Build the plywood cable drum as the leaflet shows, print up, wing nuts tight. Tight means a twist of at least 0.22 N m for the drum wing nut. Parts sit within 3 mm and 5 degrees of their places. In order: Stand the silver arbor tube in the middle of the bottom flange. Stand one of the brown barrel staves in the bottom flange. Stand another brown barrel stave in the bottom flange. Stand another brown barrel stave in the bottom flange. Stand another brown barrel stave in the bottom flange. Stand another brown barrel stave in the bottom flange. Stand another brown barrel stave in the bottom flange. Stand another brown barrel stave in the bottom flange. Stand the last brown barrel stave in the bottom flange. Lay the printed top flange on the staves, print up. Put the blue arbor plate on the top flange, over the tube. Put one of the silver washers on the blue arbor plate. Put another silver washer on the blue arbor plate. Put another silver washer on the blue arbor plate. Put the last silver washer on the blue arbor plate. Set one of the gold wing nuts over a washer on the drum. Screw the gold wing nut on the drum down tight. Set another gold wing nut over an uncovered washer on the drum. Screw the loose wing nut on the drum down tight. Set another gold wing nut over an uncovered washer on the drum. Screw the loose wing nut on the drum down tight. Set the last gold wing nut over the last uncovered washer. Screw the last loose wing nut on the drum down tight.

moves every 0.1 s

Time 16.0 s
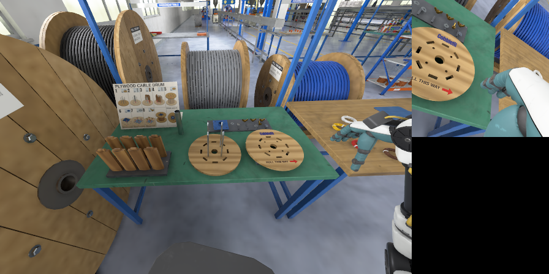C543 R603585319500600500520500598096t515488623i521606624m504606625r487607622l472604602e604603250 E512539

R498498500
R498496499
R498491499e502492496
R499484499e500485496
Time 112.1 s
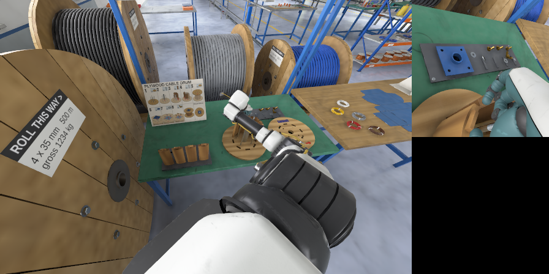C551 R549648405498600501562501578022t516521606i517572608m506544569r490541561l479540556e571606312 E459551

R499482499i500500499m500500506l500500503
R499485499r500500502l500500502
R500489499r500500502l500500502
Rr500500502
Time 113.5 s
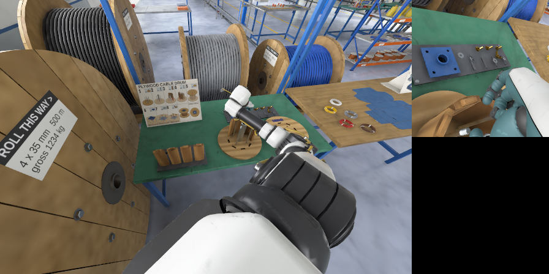C551 R550643405498600500562501578021t516521606i517572607m506544574r490541566l478540559e576601313 E459551

B477475476
B477473475
B479475477
B481478480
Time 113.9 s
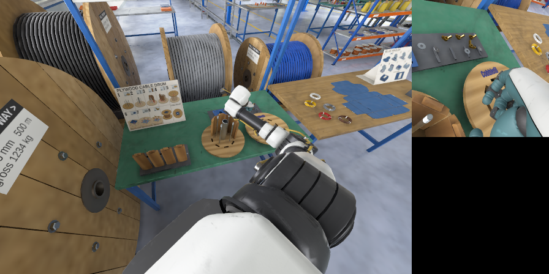C551 R548643405498600501562501578021t516521606i517572607m506544574r490541566l478540559e573602313 E459551

B485483484
R497498499500500499500 B491489490
B496496495
hold
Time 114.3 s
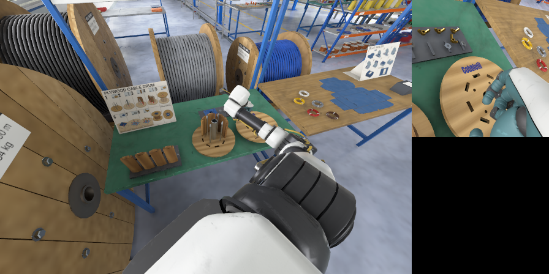C551 R547643404498600501562501578021t516521606i517572607m506544574r490541566l478540559e571602313 E459551

hold
hold
hold
R502499500
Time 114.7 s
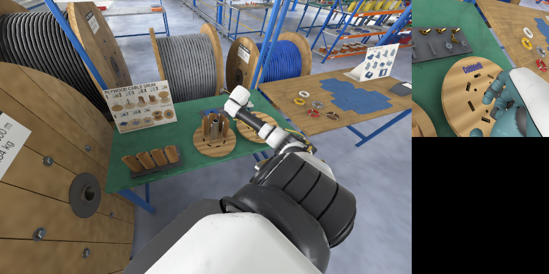C551 R549643405499600500562500578021t516521606i517572607m506544574r490541566l478540559e574602313 E459551

hold
hold
hold
hold
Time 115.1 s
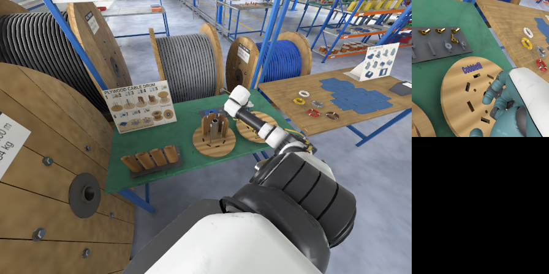C551 R549642405499600501562500578021t516521606i517572607m506544574r490541566l478540559e573602313 E459551

hold
R495498497500496500500
R488498493499492499500
R478498489499485498500
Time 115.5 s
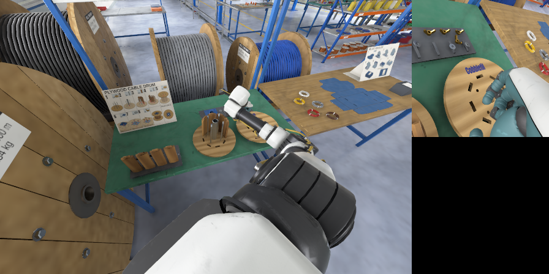C551 R547642403499600500558501582021t516521606i517572607m506544574r490541566l478540559e574602313 E459551

R469499484499478497500
R460499479499472496500
R455499477499469496500
R452499476499467495500
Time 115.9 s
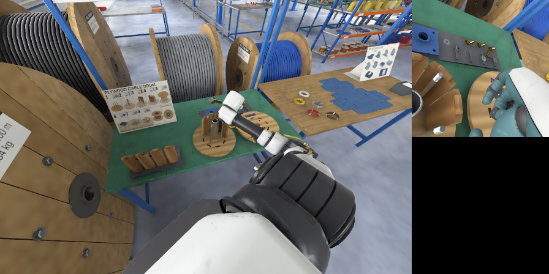C551 R532642396505600499524499597021t516521606i517572607m506544574r490541566l478540559e574606309 E459551

R451499475499465495500
R451499475500465495500
R453499475500466496500
R452499475501466496500
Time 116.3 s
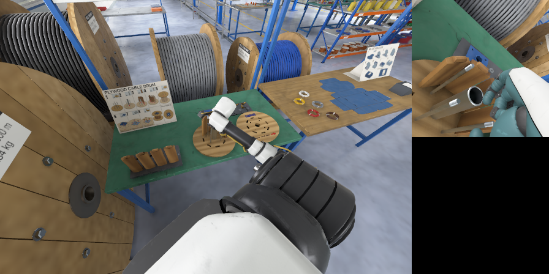C551 R512643386512599503474500597021t516521606i517572607m506544574r490541566l478540559e566616304 E459551

R452499474502466496500
R453499475503466496500
R453499475503466496500
R453499474503465496500
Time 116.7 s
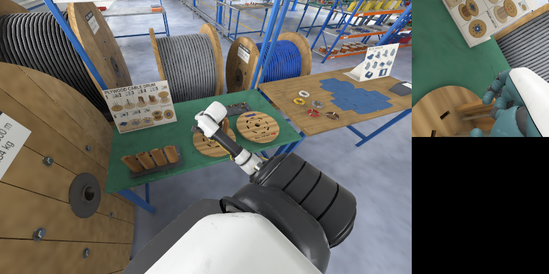C551 R492643375514598514431500573021t516521606i517572607m506544574r490541566l478540559e552626297 E459551

R453499474503465497500
R454499474504466498500
R453499474505466498500
R455499474505466499500
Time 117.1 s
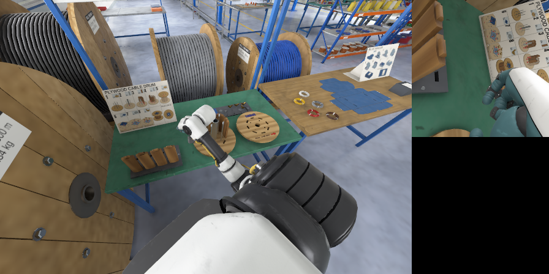C551 R473643365508596525405500531021t516521606i517572607m506544574r490541566l478540559e534632292 E459551

R455500475504466499500
R458502477504468500500
R463504480504472500500
R471508483503478501500
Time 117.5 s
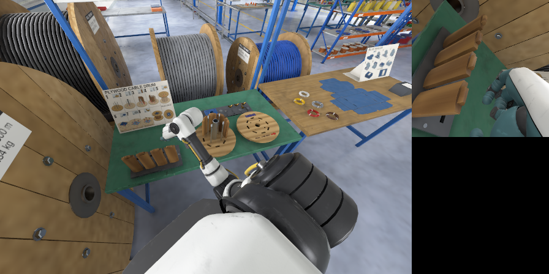C551 R455644356495595532401500485021t516521606i517572607m506544574r490541566l478540559e519632288 E459551

R480511488502484501500
R490511493501491500500
R496508497
R499504499
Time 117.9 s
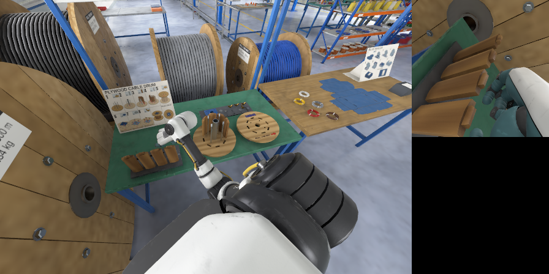C551 R450649353490594533405500470021t516521606i517572607m506544574r490541566l478540559e515632286 E459551

hold
hold
hold
R500500499
R500503499
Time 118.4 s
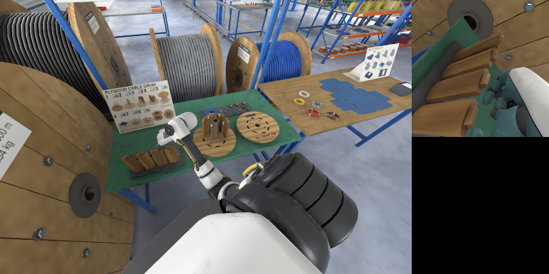C551 R450650353490594533404500471021t516521606i517572607m506544574r490541566l478540559e515633286 E459551

R500507498
R499508498
R499507499
R500504499
